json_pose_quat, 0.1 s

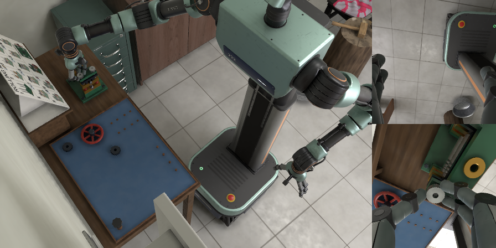R 461 -603 982, 0 0 -100, -90 -43 0, 19, tips 0 -19 145, 12 16 147, -12 18 147. L 92 310 836, 0 0 -100, 0 -100 0, 126, tips 0 75 145, 12 -74 147, -12 -74 147. Base. Camera 825 413 2446, -33 -32 -89, -73 68 2
{"right": {"position": [0.461, -0.603, 0.982], "rotation": [0.002, -0.845, 0.535, -0.001], "gripper": 0.019, "thumb": [0.000, -0.019, 0.145], "index": [0.012, 0.016, 0.147], "middle": [-0.012, 0.018, 0.147]}, "left": {"position": [0.092, 0.310, 0.836], "rotation": [0.000, -1.000, 0.000, 0.001], "gripper": 0.126, "thumb": [0.000, 0.075, 0.145], "index": [0.012, -0.074, 0.147], "middle": [-0.012, -0.074, 0.147]}, "base": [0.000, 0.000, 0.000]}

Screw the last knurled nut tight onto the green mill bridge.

{"right": {"position": [0.461, -0.601, 0.982], "rotation": [0.002, -0.911, 0.412, 0.000], "gripper": 0.025, "thumb": [0.000, -0.023, 0.145], "index": [0.012, 0.020, 0.147], "middle": [-0.012, 0.021, 0.147]}}
